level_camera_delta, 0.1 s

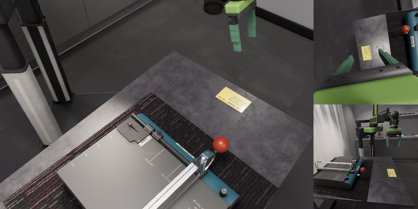R 289 610 773, 27 93 -25, -64 -3 -77, 91. Camera 909, -1 77 63, 100 1 0

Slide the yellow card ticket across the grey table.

R518495487499507494497
